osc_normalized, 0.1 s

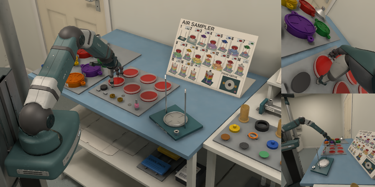R 160 695 23, 0 0 -100, 16 99 0, 82, tips 15 -1 125, 21 96 126, 4 96 125. Base. Camera 609 -959 1085, -16 81 -56, 99 15 -6

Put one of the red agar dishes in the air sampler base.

[0.000, 0.000, 0.056, 0.000, 0.000, 0.000, -0.39, 0.000, 0.000, 0.000, 0.000, 0.000, 0.000, 0.000, 0.000, 0.000, 0.000, 0.000, 0.000]
